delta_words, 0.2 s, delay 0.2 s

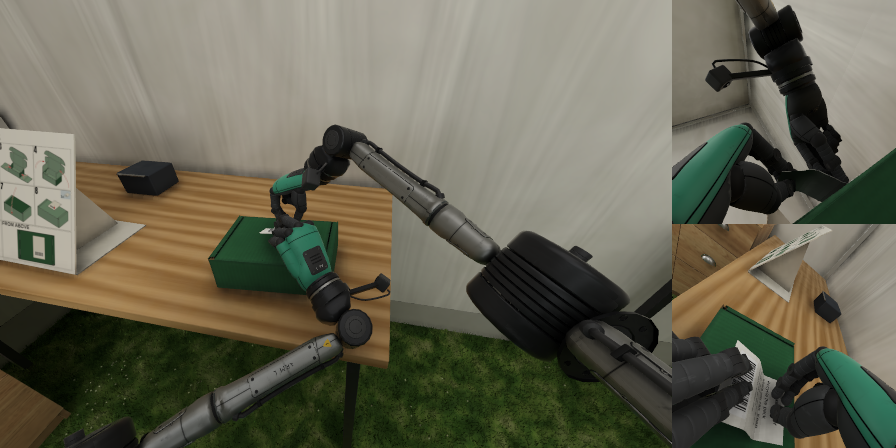R -103 328 462, -9 100 4, -94 -9 34, 4, tips 15 37 125, 23 56 125, 6 57 125, -10 40 66, -21 39 59. L -100 302 391, -65 26 72, 10 96 -25, 0, tips 14 -40 124, 23 -48 125, 5 -52 125, -10 -43 56, -22 -42 51. Base. Head 0 21. Camera 1204, 0 59 81, 100 0 0

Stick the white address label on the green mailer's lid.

R down 5 open 1t500499500i500500500r500500500l501500500 L right 0t505482493i499504498m500508495r500500500l501500500 B500500500 E501501
